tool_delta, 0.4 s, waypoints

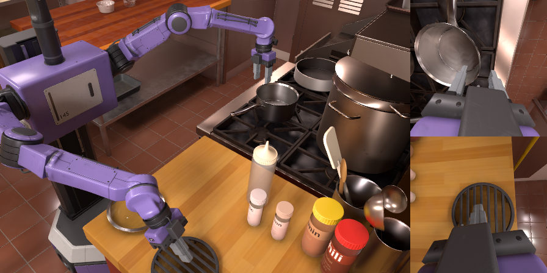R -39 765 430, 49 82 -30, -53 0 -85, 0. L 253 696 1216, 7 99 -8, -64 11 76, 51. Camera 825, 1 65 76, 100 -1 0

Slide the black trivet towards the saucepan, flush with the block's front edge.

R482503530500500500500 L500501500
